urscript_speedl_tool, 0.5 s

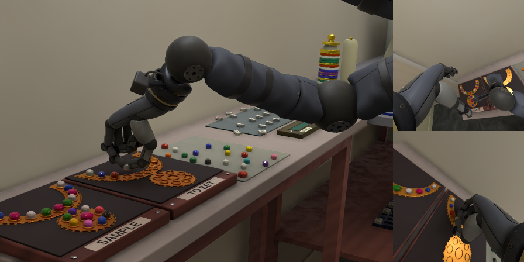R -105 324 979, 0 100 0, -86 0 51, 1, tips 17 34 107, 18 57 108, 6 43 68, -10 41 61, -21 40 55. L -75 -6 886, 0 100 0, 95 0 -31, 96, tips 15 12 123, 21 -106 124, 4 -106 125, -13 -107 122, -28 -104 102. Camera 360, 1 25 97, 100 -4 0

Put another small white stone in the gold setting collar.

speedl(in_tool([-0.001, 0.000, 0.022, 0.00, 0.00, 0.00]), a=5) # right
rq_move(255) # right
set_thumb([0.002, 0.004, -0.001]) # right
set_index([0.002, -0.002, -0.001]) # right
set_middle([0.000, 0.002, -0.004]) # right
set_ring([0.000, 0.002, -0.004]) # right
set_little([-0.001, 0.002, -0.003]) # right
speedl(in_tool([0.000, 0.000, 0.000, 0.00, 0.00, 0.00]), a=5) # left
rq_move(0) # left
set_thumb([0.000, 0.000, 0.000]) # left
set_index([0.000, 0.000, 0.000]) # left
set_middle([0.000, 0.000, 0.000]) # left
set_ring([0.000, 0.000, 0.000]) # left
set_little([0.000, 0.000, 0.000]) # left
